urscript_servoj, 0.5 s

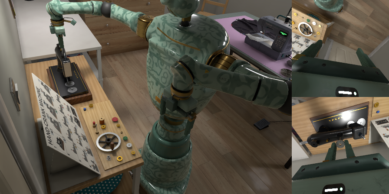R joints 101 89 -90 80 128 -116 42, 374 -626 304, 2 0 -100, 22 98 0, 27. L joints 138 63 -114 131 147 -107 99, 338 258 381, 0 0 -100, 0 100 0, 110. Torso joints 363. Base. Camera 802 599 940, -53 -57 -63, -77 64 7
servoj([1.7630, 1.5536, -1.5701, 1.4004, 2.2303, -2.0167, 0.7363]) # right
rq_move(193) # right
servoj([2.4024, 1.0928, -1.9933, 2.2938, 2.5590, -1.8712, 1.7213]) # left
rq_move(0) # left
set_torso([0.363])
set_base([0.000, 0.000, 0.0000])

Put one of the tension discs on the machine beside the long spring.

servoj([1.6998, 1.5559, -1.6051, 1.4022, 2.1756, -1.8780, 0.6654]) # right
rq_move(212) # right
